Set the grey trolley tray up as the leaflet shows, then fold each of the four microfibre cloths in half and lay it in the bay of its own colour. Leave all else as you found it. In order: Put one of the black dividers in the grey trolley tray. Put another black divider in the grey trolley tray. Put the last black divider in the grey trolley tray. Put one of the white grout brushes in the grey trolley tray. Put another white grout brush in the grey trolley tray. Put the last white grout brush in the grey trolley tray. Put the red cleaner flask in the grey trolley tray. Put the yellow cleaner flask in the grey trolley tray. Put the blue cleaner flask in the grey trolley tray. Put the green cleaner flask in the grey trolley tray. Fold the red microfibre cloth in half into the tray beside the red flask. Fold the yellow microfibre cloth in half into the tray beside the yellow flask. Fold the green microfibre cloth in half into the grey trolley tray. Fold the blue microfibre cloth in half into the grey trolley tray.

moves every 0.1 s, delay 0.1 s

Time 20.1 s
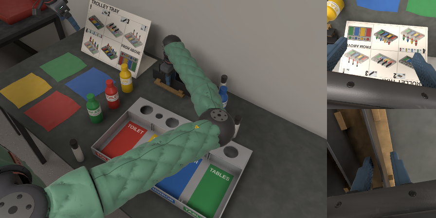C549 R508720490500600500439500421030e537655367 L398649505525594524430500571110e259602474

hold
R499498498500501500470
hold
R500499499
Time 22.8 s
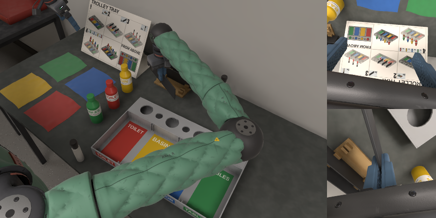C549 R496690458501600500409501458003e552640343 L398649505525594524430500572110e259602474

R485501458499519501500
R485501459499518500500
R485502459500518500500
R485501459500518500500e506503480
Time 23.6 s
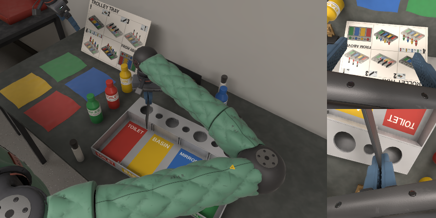C549 R483692424500600501401500510003e558642322 L398649505525594524430500572110e259602474

R485501459500518500500
R484501458500519500500
R485501459500518501500
R486501461499517501500e503501481
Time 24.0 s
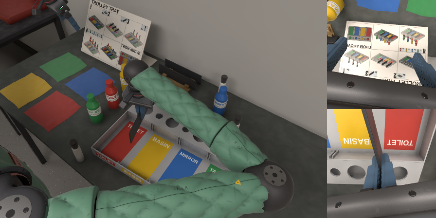C549 R476693407501600500407500537003e560643312 L398649505525594524430500572110e259602474

R488501466499515500500
R490500475500511500500
R494500486500506500500
hold
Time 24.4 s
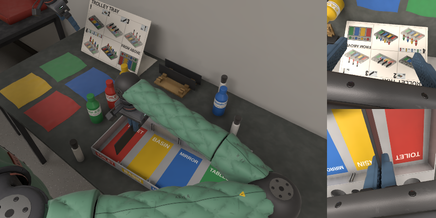C549 R472693395500600500416500554003e561643307 L398649505525594524430500571110e259601474

hold
hold
R500500498 L503499491500504501500
R500501499 L506500484500509501500
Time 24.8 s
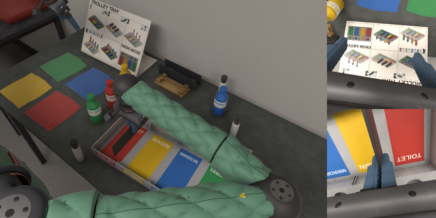C549 R472694395500600500416501555003e561643307 L399649505525594524430500572110e260601474

R501503499 L509502476500513502500
R501504500 L511503471499516502500
R501505500 L512504469499517502500
R500505500 L512504469499518502500
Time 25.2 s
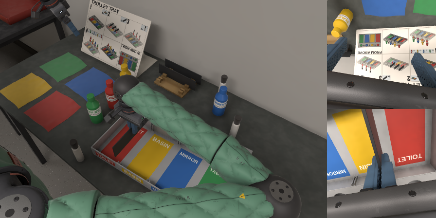C549 R472695395500600500416501555003e561644307 L403650495526595518446499584110e262600476

R500505500 L512504468499518502500e516492506
R500505500 L512504468498518502500e517490506
R500505500 L513505467499517502500
R500505500 L513506467499517502500
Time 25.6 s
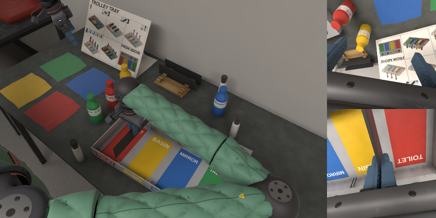C549 R472698396500600500416501555003e561646307 L408653482527596509470500595110e267597478

R501505500 L513507466499517502500
R501504500 L513508467500518502500
R500504500 L513509468501518501500e524492508
R500505500 L514511466501518501500e526491509
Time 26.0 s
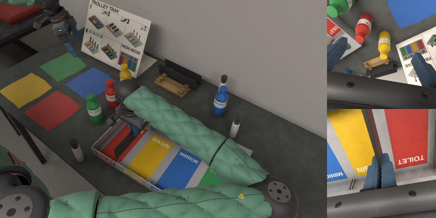C549 R472701396500600500416501555003e561647308 L413657469526597502495499600110e275595481

R500505500 L514512467501517501500e527494510
R500505500 L515513465501518501500e530494511
R500505500 L515514464501518500500e532494510
R501504500 L515513465501517500500
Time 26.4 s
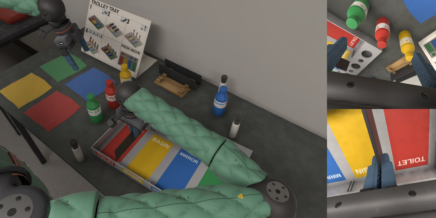C549 R472703397500600500416501555003e560649308 L419663455524597497521497598110e286592484

R501504500 L515514464501518501500
R500505500 L515514464501518501500
R500505500 L515514465501517500500e539496509
R500505501 L514514465501517500500e541496507
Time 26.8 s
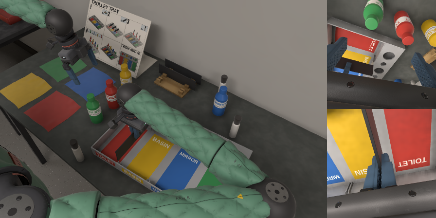C549 R472706397500600500416501554003e560650308 L426669441522597493545496589110e300589488

R500504501 L514513466501518501500e542497507
R500505500500499500500 L514514466501518501500e543500508
R500503500 L512511471501514500500e538501506
R499502500 L508508479501510500500e528502504
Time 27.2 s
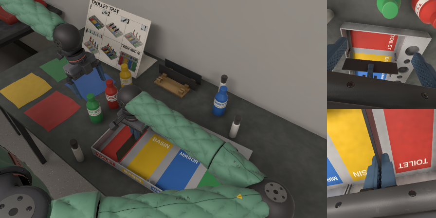C549 R473708398500600500416501554003e560651308 L432675427518598490566495575110e317587490

L503503488500506500500
hold
R499498500
L499499500
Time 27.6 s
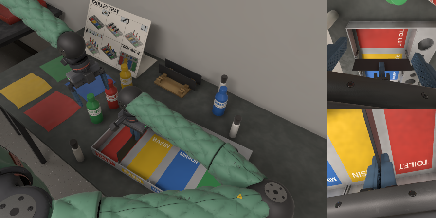C549 R473709398500600500416500554003e560652308 L434677423517598489571495570110e320587490

hold
hold
L499499500
R498499500 L498500501
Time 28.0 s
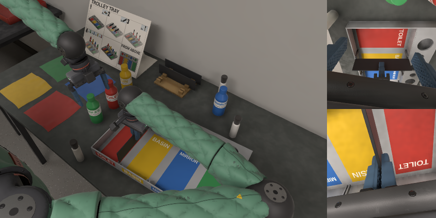C549 R473709398500600500416500554003e560652308 L434677423518598489571495570110e320587490

hold
hold
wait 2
R499499499
R499500499
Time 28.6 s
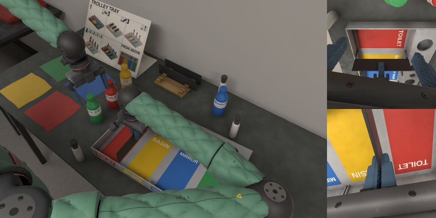C549 R473709398500600500416500554003e560652309 L434677423518598489571495570110e320588490

R499502499
R499503499
R499504500
R499504500
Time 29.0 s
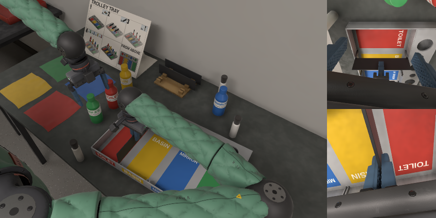C549 R472711398500600500416500554003e560653309 L434677423518598489571495570110e320588490

R499504499
R499504499
R499503499
R499502499
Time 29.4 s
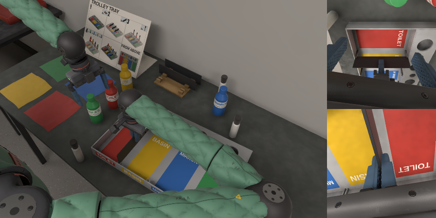C549 R472713398500600500416500554003e560654309 L434677423518598489571495570110e320588490

hold
hold
hold
R499502499e500500501
R499506499e500501501
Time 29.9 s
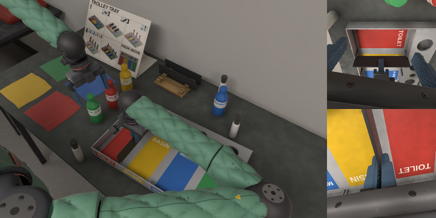C549 R472714398500600500416500554003e560654309 L434677423518598489571495570110e320588490

R499509500
R499511500
R499512499
R500511499
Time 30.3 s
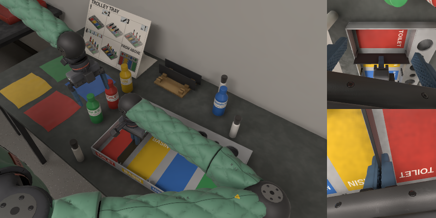C549 R472719398500600500416501554003e560656309 L434677423518598489571495570110e320588490

R500509499
R499505500
R499503500
R500503500
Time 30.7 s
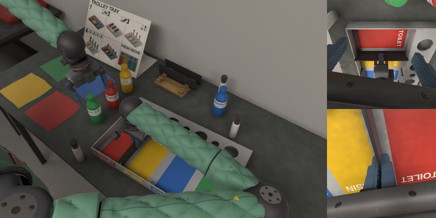C549 R472722398500600499416501554003e559658309 L434677423518598489571495570110e320588490

R500504500
R500505500
hold
hold
R500503499
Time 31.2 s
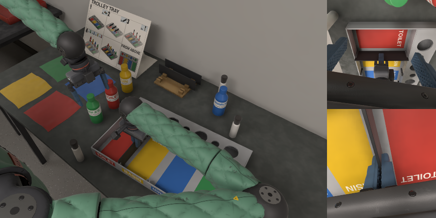C549 R472722398500600500416501554003e559658309 L434677423518598489571495570110e320588490

R500501499
R500499499
R500497500
hold
R499497499
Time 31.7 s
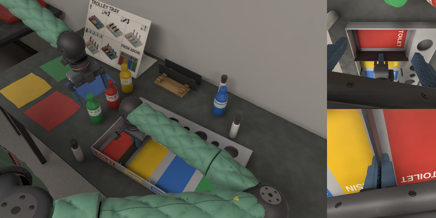C549 R473722398500600500416500554003e559658309 L434677423517598489571495570110e320588490

hold
hold
R499491499
R499484500
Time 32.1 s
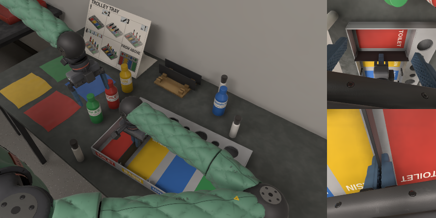C549 R472721398500600500416500554003e559657308 L434677423518598489571495570110e320588490

R499480500
R499480499
R499480499
R499482499e501489502
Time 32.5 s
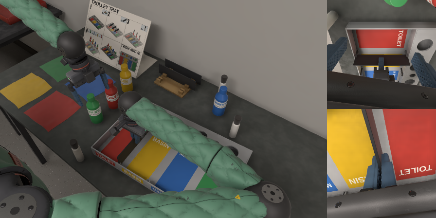C549 R472713398500600500416500554003e560654309 L434677423518598489571495570110e320588490

R499488499
hold
hold
R500499500
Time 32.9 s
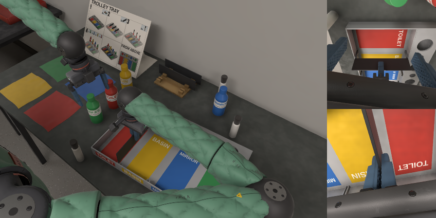C549 R472710398500600500416500554003e560651309 L434677423518598489571495570110e320588490

hold
R499500500
R499502499
R499505499
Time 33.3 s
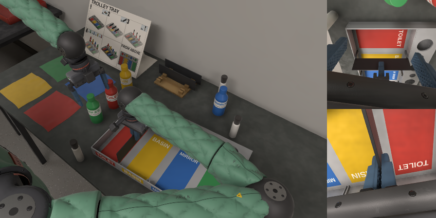C549 R472710398500600500416500554003e560652309 L434677423518598489571495570110e320587490

R499506499
R499508500
R499509500
R499511499
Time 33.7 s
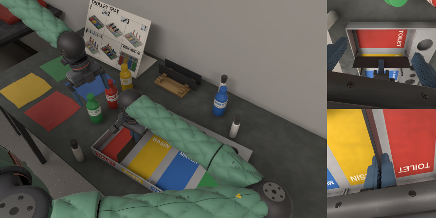C549 R472714398500600500416501554003e560654309 L434677423518598489571495570110e320587490

R499511499
R499512499
R500511499
R500510499
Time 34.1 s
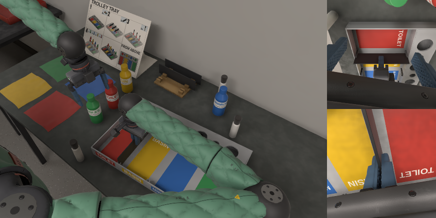C549 R472719398500600500416501554003e559657309 L434677423518598489571495570110e320587490

R499507500
R499505500
R500503500
R500504499
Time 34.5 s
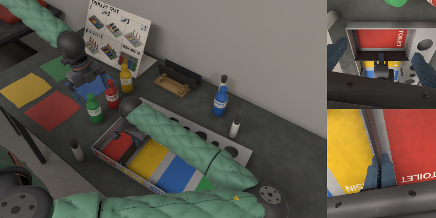C549 R472722398500600500416501554003e559658309 L434677423518598489571495570110e320587490

R500506499
R500508499
R500510499
R500511499
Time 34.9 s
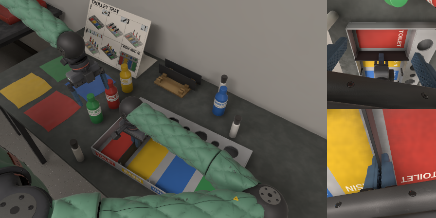C549 R472722398500600500416500554003e559658308 L433677423518598489571495570110e320588490

R500512499
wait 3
R500510499
R500509499
R500507499
R500505499
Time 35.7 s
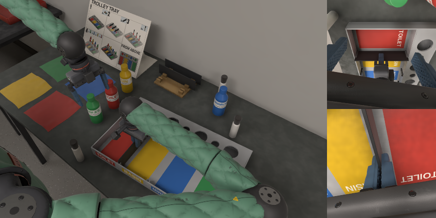C549 R472722398500600500416500554003e559659308 L434677423518598489571495570110e320588490

R500503499
R500501499
R500500499
R500498499
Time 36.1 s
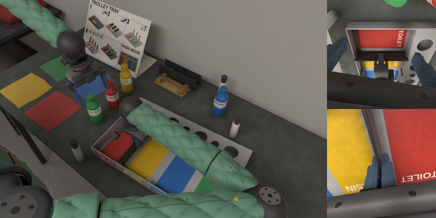C549 R472722398500600500416500554003e559659308 L434677423518598489571495570110e320588490

hold
hold
R499498499
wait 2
R499501500
R499502500
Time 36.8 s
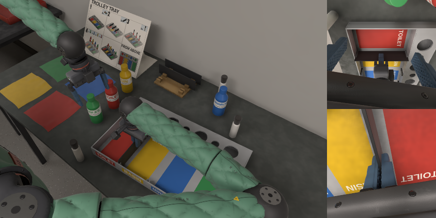C549 R472722398500600500416500554003e559659308 L434677423518598489571495570110e320587490

hold
hold
R500502499500500500527
hold
hold
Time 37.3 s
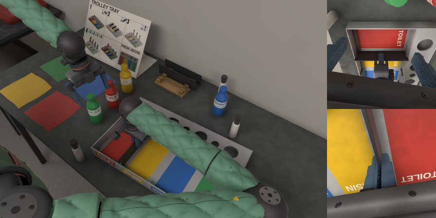C549 R472722398500600500416501554015e559659308 L434677423518598489571495570110e320588490

hold
hold
hold
hold
hold
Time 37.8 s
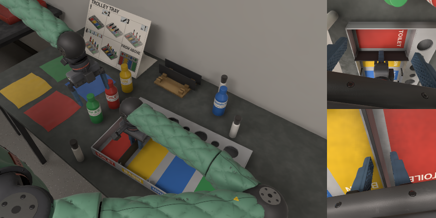C549 R473723398500600500416501554030e559659308 L434677423518598489571495570110e320587490

R499489500e502493501
R499479500e502488502
R499468500e502483503
R499462500
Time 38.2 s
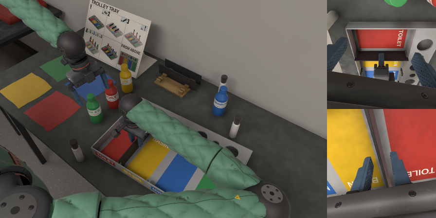C549 R473715398500600500416501554030e560654309 L434677423518598489571495570110e320587490

R501459504
R503462510500499500500
R506474517500494500500
R510486523500488500500
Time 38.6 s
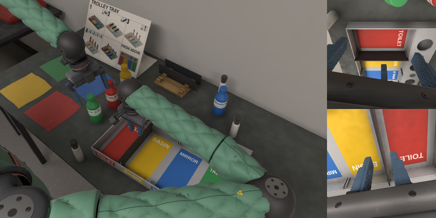C549 R474701402501600500414500551030e560647311 L434677423518598489571495570110e320588490

R514494533500483500500
R516497541500481500500e496498524
R518498544500481500500e495497526
R519498545500481500500e494500527
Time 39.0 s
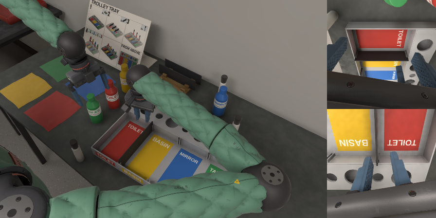C549 R481699419500600499404500527030e559645320 L434677423517598489571495570110e320588490

R519498544501482500500e493501527
R519498545501481500500e492500529
R518498544501481499500
R519498544501481499500
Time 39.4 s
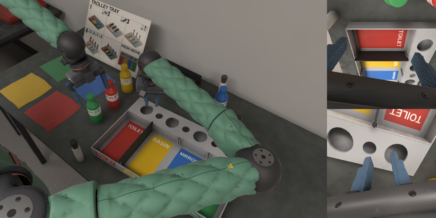C549 R489699438500600499400500499030e556645331 L434677423518598489571495570110e320587490

R519498544501482499500
R519498545501481500500
R519498544500481500500e487499533
R519498544500481499500e486498533
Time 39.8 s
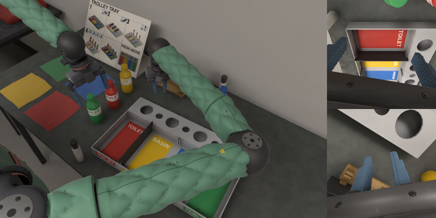C549 R497699457499600499404499472030e551644343 L433677423518598489571495570110e320587490

R519497545501481499500e484500535
R519498544501481499500e483503534
R520497544501481500500e481502536
R520498544501481500500e479501538
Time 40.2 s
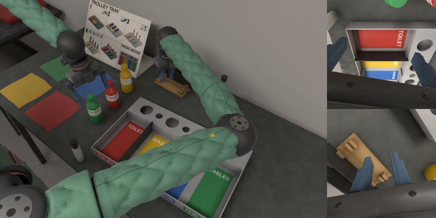C549 R505698476500600499415499447030e545643356 L433677423518598489571495570110e320587490

R520498545501482499500e477500538
R518498542501482499500e476500537
R515500534501483499500
R512505526501485499500
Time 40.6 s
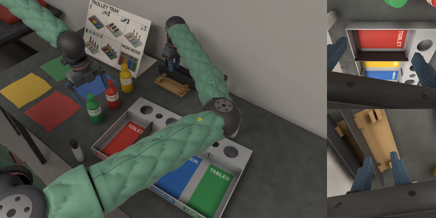C549 R513699494500600499432499427030e537642369 L433677424518598489571495570110e319588490

R509512518501491500500
R506520512501497500500
R504526506
R501527502
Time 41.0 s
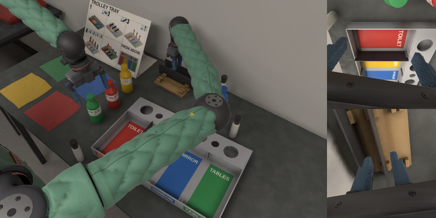C549 R516706500500600500438500421030e533647374 L433677423518598489571495570110e320588490

R500528499e492518509
R500527499e492516508
R500522499e492514508
R500517498 L500499498
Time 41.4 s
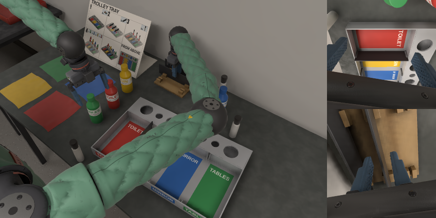C549 R516718501500600500438500421030e532652375 L433677423518598489571495570110e320587490

R500508498
R500502498
hold
hold
hold
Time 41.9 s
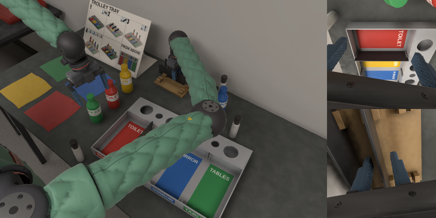C549 R516721500500600500438500421030e532653374 L433677423518598489571495570110e320587490

hold
R501498498
hold
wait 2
R500498499500500500470
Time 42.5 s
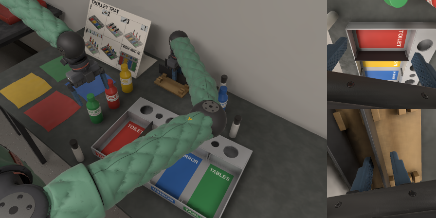C549 R516721500500600500438500421030e532653374 L433677423518598489571495570110e320587490

hold
hold
hold
hold
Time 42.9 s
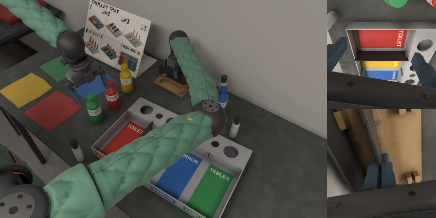C549 R516720500500600500438500421003e532653374 L433677423518598489571495570110e320587490

hold
R500492498
R500485498
R499476498
R499472499
R499469499
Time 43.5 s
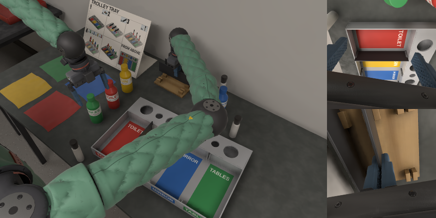C549 R516714500500600500438500421003e533650374 L433677423518598489571495570110e320587490

R499470497e496489507
R497472490500501500500e501489500
R494473481500504500500e507489491
R491476468500507500500
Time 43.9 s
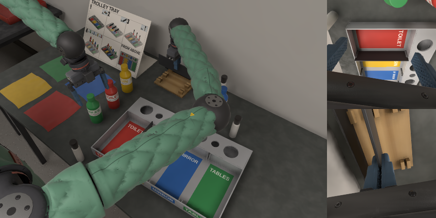C549 R515703498500600500437500422003e535643371 L433677423518598489571495570110e320587490

R488477458500509500500
R486481453500509501500
R487484453499509501500e517498472
R489487454499510501500e516498471
